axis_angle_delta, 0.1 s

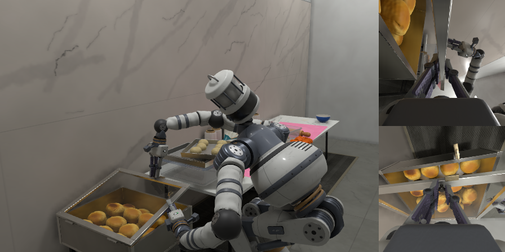R 565 140 518, 6 17 -98, -99 13 -4, 14. L 379 260 457, 81 -57 16, -2 24 97, 10. Camera -469 1243 1089, 58 -78 -22, -80 -60 -2

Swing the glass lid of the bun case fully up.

right gripper: 0.0
left position: 0.0 0.0 -0.1; rotation: 0.81 0.58 0.09 0.2; gripper: 0.0
